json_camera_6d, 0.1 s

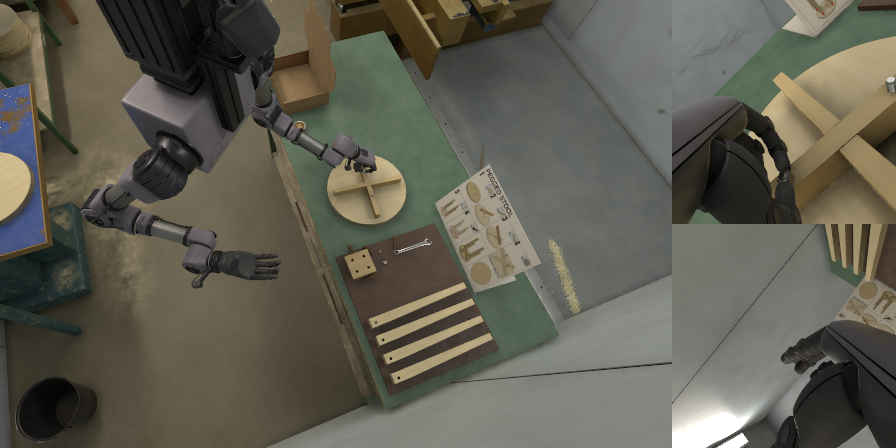R -216 113 1068, 60 -25 -76, 78 40 48, 96, tips 15 -12 123, 26 105 124, 5 106 125, -16 106 122, -40 102 103. L 123 -231 1729, -6 40 92, -99 10 -10, 2, tips 16 -34 108, 22 -57 109, 5 -44 70, -11 -41 62, -27 -38 57. Base. Camera 2409, 5 -40 -92
{"right": {"position": [-0.216, 0.113, 1.068], "rotation": [-0.181, 0.880, -0.440, 0.778, 0.402, 0.483], "gripper": 0.096, "thumb": [0.015, -0.012, 0.123], "index": [0.026, 0.105, 0.124], "middle": [0.005, 0.106, 0.125], "ring": [-0.016, 0.106, 0.122], "little": [-0.040, 0.102, 0.103]}, "left": {"position": [0.123, -0.231, 1.729], "rotation": [0.129, 0.914, -0.386, -0.990, 0.096, -0.103], "gripper": 0.002, "thumb": [0.016, -0.034, 0.108], "index": [0.022, -0.057, 0.109], "middle": [0.005, -0.044, 0.070], "ring": [-0.011, -0.041, 0.062], "little": [-0.027, -0.038, 0.057]}, "base": [0.000, 0.000, 0.000]}

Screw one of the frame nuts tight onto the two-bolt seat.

{"right": {"position": [-0.215, 0.113, 1.068], "rotation": [-0.182, 0.880, -0.439, 0.778, 0.402, 0.483], "gripper": 0.096, "thumb": [0.015, -0.012, 0.123], "index": [0.026, 0.105, 0.124], "middle": [0.005, 0.106, 0.125], "ring": [-0.016, 0.106, 0.122], "little": [-0.040, 0.102, 0.103]}, "left": {"position": [0.125, -0.231, 1.729], "rotation": [-0.158, 0.904, -0.398, -0.986, -0.167, 0.012], "gripper": 0.000, "thumb": [0.016, -0.037, 0.107], "index": [0.022, -0.054, 0.108], "middle": [0.005, -0.043, 0.070], "ring": [-0.011, -0.041, 0.062], "little": [-0.027, -0.039, 0.056]}, "base": [0.000, 0.000, 0.000]}
